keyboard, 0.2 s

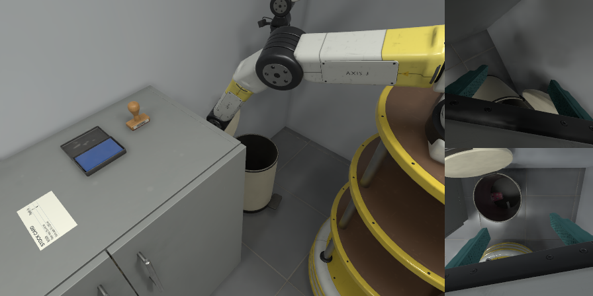R 192 611 1018, -1 100 0, 52 1 86, 110. L -88 824 827, -26 88 38, -11 -42 90, 110. Camera 1328, -2 71 70, 100 2 0

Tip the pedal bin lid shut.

L> a14 f5 w18
